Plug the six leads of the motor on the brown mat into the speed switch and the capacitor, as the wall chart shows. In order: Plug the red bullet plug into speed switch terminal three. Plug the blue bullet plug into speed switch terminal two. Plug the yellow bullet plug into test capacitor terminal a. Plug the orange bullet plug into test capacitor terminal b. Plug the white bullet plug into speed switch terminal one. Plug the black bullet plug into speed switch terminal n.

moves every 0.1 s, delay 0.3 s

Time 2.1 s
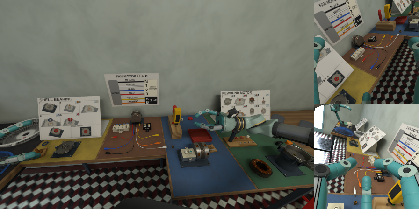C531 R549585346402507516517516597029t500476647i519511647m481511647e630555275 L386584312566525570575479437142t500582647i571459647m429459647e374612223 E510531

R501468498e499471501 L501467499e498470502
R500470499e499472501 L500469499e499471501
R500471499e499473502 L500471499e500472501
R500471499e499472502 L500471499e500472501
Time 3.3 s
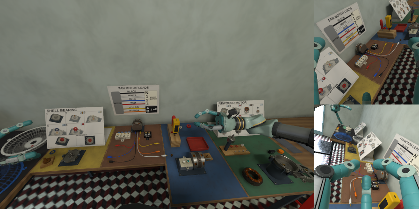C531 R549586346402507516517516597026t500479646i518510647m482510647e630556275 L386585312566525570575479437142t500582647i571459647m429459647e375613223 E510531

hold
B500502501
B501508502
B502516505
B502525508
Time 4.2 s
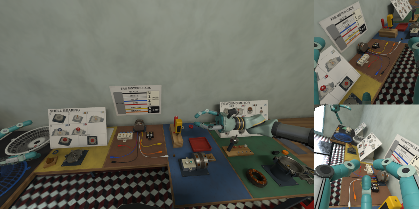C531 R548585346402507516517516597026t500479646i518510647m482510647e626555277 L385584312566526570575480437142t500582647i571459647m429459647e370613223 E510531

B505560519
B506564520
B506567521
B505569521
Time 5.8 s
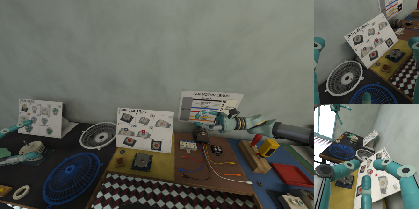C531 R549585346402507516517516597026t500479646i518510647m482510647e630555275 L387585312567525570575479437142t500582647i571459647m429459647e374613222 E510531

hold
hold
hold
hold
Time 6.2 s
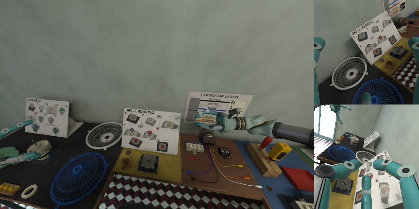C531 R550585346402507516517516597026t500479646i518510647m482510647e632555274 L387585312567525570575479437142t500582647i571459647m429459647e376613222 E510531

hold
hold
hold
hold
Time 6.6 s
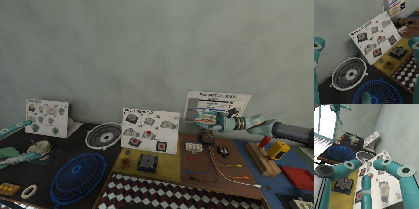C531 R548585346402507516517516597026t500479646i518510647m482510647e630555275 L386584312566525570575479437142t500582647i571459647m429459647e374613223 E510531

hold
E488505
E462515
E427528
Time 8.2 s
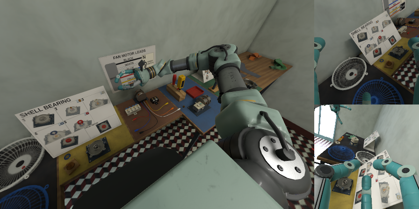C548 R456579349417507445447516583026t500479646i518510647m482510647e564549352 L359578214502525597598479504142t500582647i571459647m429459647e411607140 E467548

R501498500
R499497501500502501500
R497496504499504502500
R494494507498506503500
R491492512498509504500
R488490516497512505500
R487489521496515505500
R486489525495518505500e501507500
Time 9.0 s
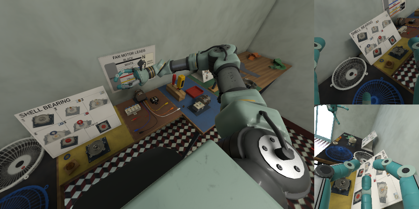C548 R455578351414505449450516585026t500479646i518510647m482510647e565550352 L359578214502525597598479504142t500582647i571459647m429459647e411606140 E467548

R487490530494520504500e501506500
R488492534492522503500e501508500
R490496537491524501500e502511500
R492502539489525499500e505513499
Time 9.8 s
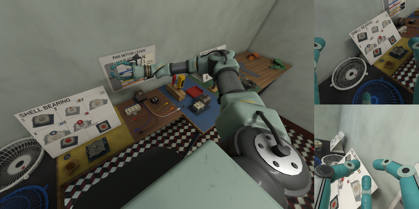C548 R446574371401495489488526596026t500479646i518510647m482510647e567556351 L359578214502525597598479504142t500582647i571459647m429459647e411607140 E467548

R509535522480519485500e505515498
R513541515479515483500
R519554506477512479500e507517496
R529570498476509476500e510523495
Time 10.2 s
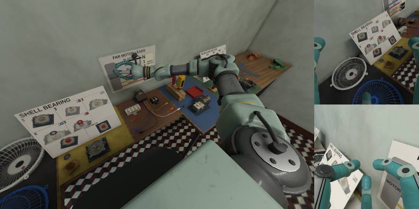C548 R446581383401506513515543589026t500479646i518510647m482510647e568560351 L359578214502525597598479504142t500582647i571459647m429459647e411606140 E467548

R538585489475506472500e513528493
R546590478475502471500e515529491
R550587468475498472500e516526490
R551579459475495474500e516526489
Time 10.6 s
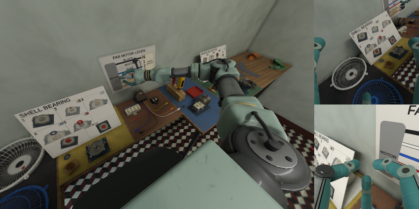C548 R452600386408533522538557573026t500479646i518510647m482510647e572566349 L359578214502525597598479504142t500582647i571459647m429459647e411606140 E467548

R550568453476492477500e516523489
R548556450477490480500e515520489
R546546449478489483500e513517490
R542535450479488486500e513515490
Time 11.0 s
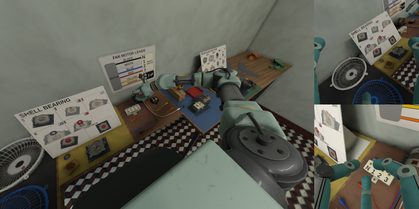C548 R468629376423563508555561557026t500479646i518510647m482510647e577574346 L359578214502525597598479504142t500582647i571459647m429459647e411606140 E467548

R538526453481488489500e511513491
R533519458483489492500e509512492
R528512465486490494500e508509493
R523508471489492496500e507507494
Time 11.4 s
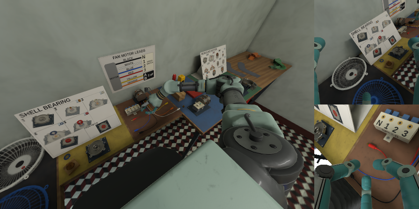C548 R482644359436575483561563549026t500479646i518510647m482510647e582580342 L359578214502525597598479504142t500582647i571459647m429459647e411607140 E467548

R518505477491493497500e504505496
R513503484494495498500e503504497
R507501491
hold
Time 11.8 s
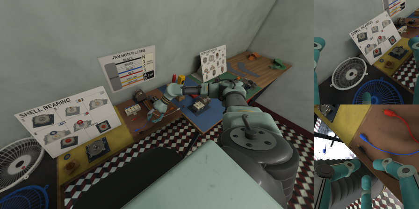C548 R491649348444575465560566546026t500479646i518510647m482510647e585582340 L359578214502525597598479504142t500582647i571459647m429459647e411606141 E467548

hold
R501499499
hold
hold
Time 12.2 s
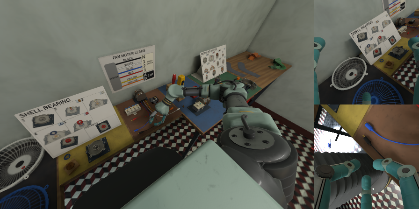C548 R494650345447574460559567545026t500479646i518510647m482510647e585583340 L359578214502525597598479504142t500582647i571459647m429459647e411607141 E467548

R493500506
R485501513
R474503522
R467505528
R461507532500500500500
R458508534
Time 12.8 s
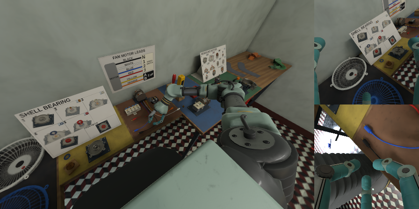C548 R490650348447574460559567545026t500479646i518510647m482510647e581584342 L359578214502525597598479504142t500582647i571459647m429459647e410607141 E467548

R456511533
R455514532
R457518526
R461520519
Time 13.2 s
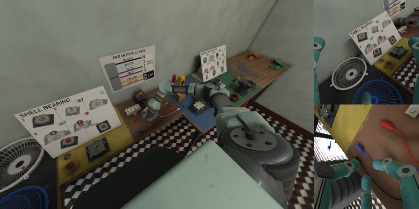C548 R477653358447574459559567544026t500479646i518510647m482510647e565588346 L359578214502525597598479504142t500582647i571459647m429459647e411606140 E467548

R470520510
R478519503
R488514500
hold
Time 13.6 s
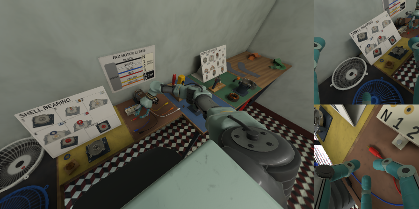C548 R464660366447574459559567544026t500479646i518510647m482510647e546593346 L359578214502525597598479504142t500582647i571459647m429459647e411607140 E467548

hold
hold
hold
R496500496
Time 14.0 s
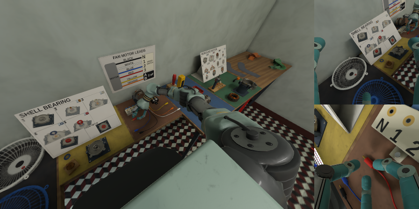C548 R461663366447574460559567545026t500479646i518510647m482510647e541595345 L359578214502525597598479504142t500582647i571459647m429459647e411607140 E467548

R491503493500501500500
R490507492
R494511494
R498513497
R500514499
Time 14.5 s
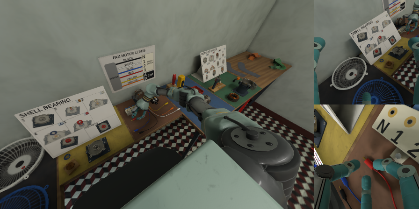C548 R459664365447574460560567544026t500479646i518510647m482510647e540596345 L359578214502525597598479504142t500582647i571459647m429459647e411607140 E467548

R500510499
hold
Ri501504501m501504501
Ri501505502m500505502
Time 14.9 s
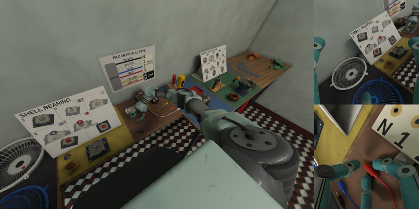C548 R457668364446574460560567544025t500479646i517508645m481508646e538598344 L359578214502525597598479504142t500582647i571459647m429459647e411607141 E467548

Ri502506502m500506502
Ri502507503m500507502
Rt500498500i486495495m514497496
Ri485495494m515496495
Rm513497496
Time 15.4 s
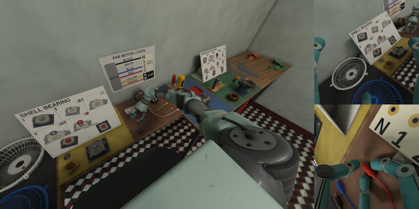C548 R457668365446574460560567544024t500479646i517507645m481506645e537598344 L359578214502525597598479504142t500582647i571459647m429459647e411607141 E467548

Ri495501499m505502500
Rm504504501
Ri496502500
Rm503505501
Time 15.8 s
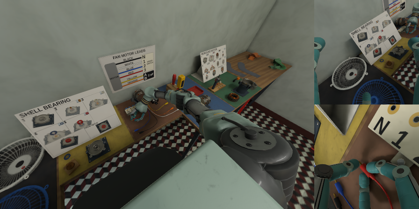C548 R457669364447575460560567544015t500477647i510503643m488502643e537598343 L359578214502525597598479504142t500582647i571459647m429459647e411606140 E467548

Rm502504501
hold
Ri496501499m501504501
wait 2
Rt500508500i504505503m498505502
Rt500512500
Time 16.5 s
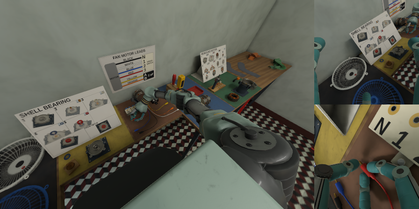C548 R457669364446574460560567544015t500477646i511503644m488503644e537598343 L359578214502525597598479504142t500582647i571459647m429459647e411607141 E467548

Rt500504500i501504502m501504501
Rt500503497i493499498m509499497
Rt500508493i484493491m518494490
Rt500515490i478490485m524490484
Rt500511493i478491485
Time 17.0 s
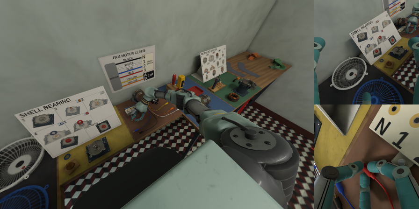C548 R457669364446574460560567544011t500485647i511504644m487503645e537598344 L359578214502525597598479504142t500582647i571459647m429459647e411607141 E467548

hold
R502497498t500507496i478493486m523494486
R501490498
R501480499501499500500t500506497
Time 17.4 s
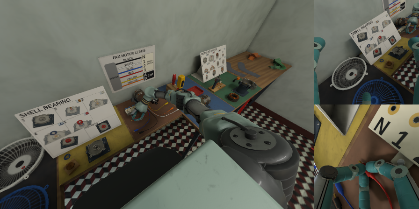C548 R457669364446574460560567544005t500490641i510501643m489500643e537598343 L359578214502525597598479504142t500582647i571459647m429459647e411607141 E467548

R501467500503498499500t500506497i479494486m521494486
R502460501508496497500
R502457502515491494500
R502461504522487491500e504460516
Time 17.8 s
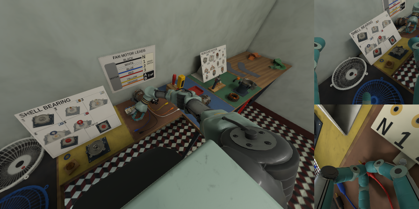C548 R457666364447575460560567545003t500492640i510500643m490500643e540596345 L359578214502525597598479504142t500582647i571459647m429459647e411606140 E467548

R501468507527483488500
R501476509531482487500
R502483510533481486500
R502487511534480486500
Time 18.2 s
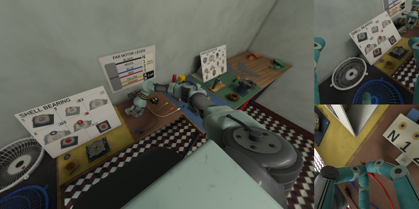C548 R458654365455584469559554561003t500492641i510500643m490500643e543584349 L359578214502525597598479504142t500582647i571459647m429459647e411607140 E467548

R503490511534480486500
R502492512533480486500
R503494513533481486500
R502495515534481486500
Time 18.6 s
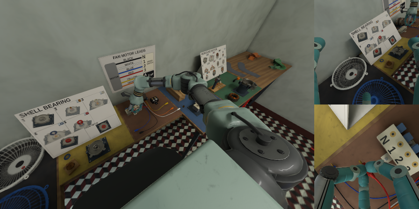C548 R459649369473596494549519585003t500492641i510500643m490500643e540575352 L359578214502525597598479504142t500582647i571459647m429459647e411607140 E467548

R502497516534480486500
R502498518534480486500
R502500521534480486500
R501503524532482487500
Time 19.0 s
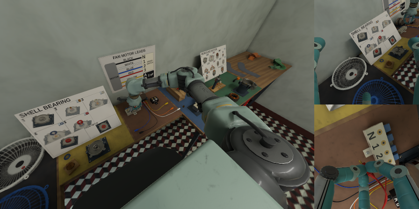C548 R459648374486596526529479593003t500492641i510500643m490500643e535572352 L359578214502525597598479504142t500582647i571459647m429459647e411607140 E467548

R500507527529483488500
R500513526523487490500
R500520522517491493500e487517494
R500520515510494496500
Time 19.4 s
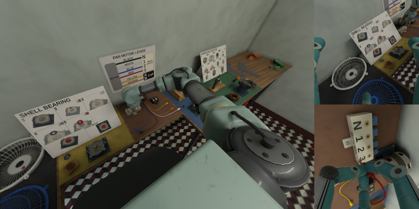C548 R460648382491582556503444583003t500492641i510500643m490500643e530574351 L359578214502525597598479504142t500582647i571459647m429459647e411607140 E467548

R500515508
hold
hold
hold
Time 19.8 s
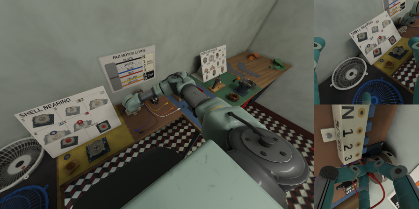C548 R459653389490571569490430571003t500492641i510500643m490500643e527578350 L359578214502525597598479504142t500582647i571459647m429459647e411606140 E467548

R502503500503500501500
R501507501505500501500
R502508501505500501500
R502506502
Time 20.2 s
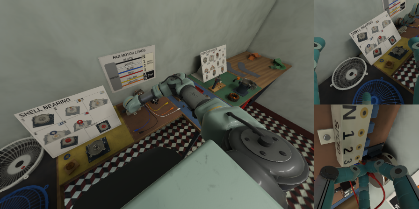C548 R459654390490571570489429570003t500492641i510500643m490500643e527579350 L359578214502525597598479504142t500582647i571459647m429459647e411606140 E467548

hold
R503502502
R502502501
R502503501
